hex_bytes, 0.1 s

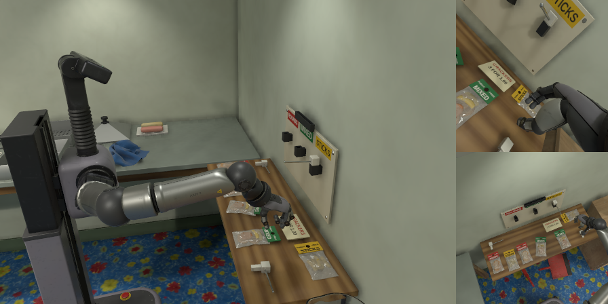R 109 568 790, -2 99 13, 98 0 21, 27, tips 12 19 105, 20 59 105, 5 59 105, -8 34 55. Base. Camera 688, -1 41 91, 100 2 0

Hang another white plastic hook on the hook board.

7767B686780E88E756AB6800800800800800800800800800800800800800800800
